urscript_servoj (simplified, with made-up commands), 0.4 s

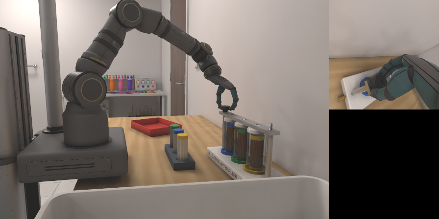R joints -29 26 -10 91 -36 60 96, 534 72 186, 0 1 -100, 52 -85 -1, 37, tips 13 14 105, 20 64 105, 5 64 105. Torso joints 582. Base. Camera 144 -812 328, 18 97 -16, 98 -19 0
servoj([-0.4991, 0.4478, -0.1787, 1.5945, -0.6360, 1.0490, 1.6791])
rq_move(137)
set_thumb([0.013, 0.014, 0.105])
set_index([0.020, 0.064, 0.105])
set_middle([0.005, 0.064, 0.105])
set_torso([0.582])
set_base([0.000, 0.000, 0.0000])

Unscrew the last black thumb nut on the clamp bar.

servoj([-0.4757, 0.8422, -0.2584, 0.9827, -0.3356, 1.7109, 2.1788])
rq_move(138)
set_middle([0.005, 0.063, 0.105])
set_base([0.000, 0.000, 0.0001])
